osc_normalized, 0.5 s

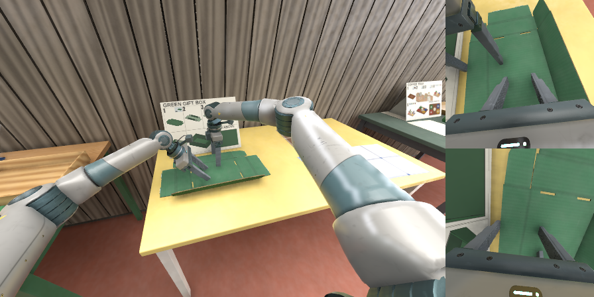R 749 -179 15, -5 0 -100, -100 4 5, 100. L 650 -103 19, -5 -61 -79, -100 8 0, 60. Base. Head -17 35. Camera 138 -26 520, 78 -25 -58, -30 -95 0

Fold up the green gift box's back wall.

[-0.002, 0.001, 0.077, 0.011, 0.155, 0.002, -0.55, 0.000, 0.000, 0.000, 0.000, 0.000, 0.000, 0.06, 0.000, 0.000, 0.000, 0.000, 0.000]
